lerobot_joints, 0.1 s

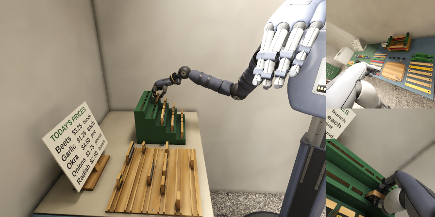R joints -34 29 79 93 47 -53 -11, 148 -800 197, 14 -30 -94, 58 -75 33, 7, tips 15 34 125, 25 55 126, 6 57 125, -10 43 55, -22 42 50. L joints 118 7 -81 87 81 -97 79, 505 -69 535, 0 0 -100, -100 0 0, 96, tips 15 12 123, 21 -106 124, 4 -106 125, -13 -107 122, -28 -104 102. Torso joints 804. Base. Camera 900 52 633, -62 -67 -41, -72 69 -3
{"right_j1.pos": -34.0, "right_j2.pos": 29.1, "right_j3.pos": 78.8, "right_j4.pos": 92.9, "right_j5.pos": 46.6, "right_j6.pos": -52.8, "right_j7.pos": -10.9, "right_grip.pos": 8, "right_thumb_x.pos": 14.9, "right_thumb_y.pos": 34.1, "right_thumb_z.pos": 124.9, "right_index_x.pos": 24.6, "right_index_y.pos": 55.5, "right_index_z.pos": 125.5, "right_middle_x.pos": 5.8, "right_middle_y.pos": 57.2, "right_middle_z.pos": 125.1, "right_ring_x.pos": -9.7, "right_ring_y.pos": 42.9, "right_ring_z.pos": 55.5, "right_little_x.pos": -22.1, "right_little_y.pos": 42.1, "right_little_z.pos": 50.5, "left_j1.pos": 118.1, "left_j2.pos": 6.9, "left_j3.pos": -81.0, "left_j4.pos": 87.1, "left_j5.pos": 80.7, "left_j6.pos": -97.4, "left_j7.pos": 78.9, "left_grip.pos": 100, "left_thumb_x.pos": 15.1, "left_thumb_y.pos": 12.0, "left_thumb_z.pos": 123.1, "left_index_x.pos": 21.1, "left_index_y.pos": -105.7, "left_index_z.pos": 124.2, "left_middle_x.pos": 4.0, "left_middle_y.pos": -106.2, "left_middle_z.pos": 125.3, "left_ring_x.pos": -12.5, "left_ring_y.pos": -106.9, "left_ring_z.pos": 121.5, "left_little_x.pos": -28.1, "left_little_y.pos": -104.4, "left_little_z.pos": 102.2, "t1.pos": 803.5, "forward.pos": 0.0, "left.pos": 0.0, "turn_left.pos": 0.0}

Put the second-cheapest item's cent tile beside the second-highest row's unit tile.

{"right_j1.pos": -34.2, "right_j2.pos": 29.3, "right_j3.pos": 78.3, "right_j4.pos": 93.6, "right_j5.pos": 45.6, "right_j6.pos": -54.4, "right_j7.pos": -9.7, "right_grip.pos": 0, "right_thumb_x.pos": 17.7, "right_thumb_y.pos": 49.5, "right_thumb_z.pos": 120.3, "right_index_x.pos": 22.3, "right_index_y.pos": 46.8, "right_index_z.pos": 122.3, "right_middle_x.pos": 5.7, "right_middle_y.pos": 50.8, "right_middle_z.pos": 121.4, "right_ring_x.pos": -9.8, "right_ring_y.pos": 43.0, "right_ring_z.pos": 55.2, "right_little_x.pos": -21.6, "right_little_y.pos": 41.7, "right_little_z.pos": 50.7, "left_j1.pos": 118.1, "left_j2.pos": 6.9, "left_j3.pos": -81.0, "left_j4.pos": 87.0, "left_j5.pos": 80.7, "left_j6.pos": -97.4, "left_j7.pos": 78.9, "left_grip.pos": 100, "left_thumb_x.pos": 15.1, "left_thumb_y.pos": 12.0, "left_thumb_z.pos": 123.1, "left_index_x.pos": 21.1, "left_index_y.pos": -105.7, "left_index_z.pos": 124.2, "left_middle_x.pos": 4.0, "left_middle_y.pos": -106.2, "left_middle_z.pos": 125.3, "left_ring_x.pos": -12.5, "left_ring_y.pos": -106.9, "left_ring_z.pos": 121.5, "left_little_x.pos": -28.1, "left_little_y.pos": -104.4, "left_little_z.pos": 102.2, "t1.pos": 803.6, "forward.pos": 0.0, "left.pos": 0.0, "turn_left.pos": 0.0}
